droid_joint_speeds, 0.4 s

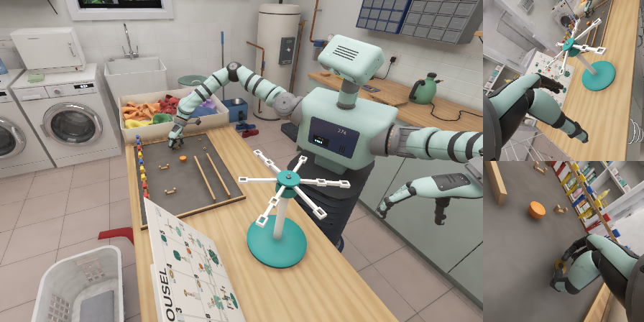R joints 52 113 -79 87 158 -30 -42, 429 -608 14, 2 0 -100, 100 9 2, 10, tips 15 23 91, 16 54 92, 5 38 53. L joints -55 134 90 74 164 -96 -9, 503 293 309, 1 1 -100, -47 88 0, 81, tips 13 10 103, 18 -89 104, 3 -90 105. Torso joints 201. Base. Camera 935 231 647, -61 -51 -60, -66 75 2

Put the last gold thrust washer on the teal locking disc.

[0.01, 0.03, 0.02, 0.01, -0.01, -0.03, 0.04, 1.00, 0.000, 0.000, 0.000, 0.000, 0.000, 0.000, 0.000, 0.000, 0.000, 0.00, 0.00, 0.00, 0.00, 0.00, 0.00, 0.00, 0.00, 0.000, 0.000, 0.000, 0.000, 0.000, 0.000, 0.000, 0.000, 0.000, 0.000, 0.000, 0.000, 0.000]
